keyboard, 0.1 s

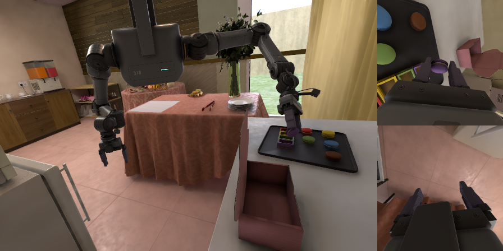R -424 456 749, 0 100 0, -99 0 -13, 94. L 368 289 593, -19 65 -74, -69 -62 -37, 43. Base. Camera 1184, -4 37 93, 99 11 0

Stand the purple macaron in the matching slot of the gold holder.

L> a1 r1 w2 k1 e3 l2 x1
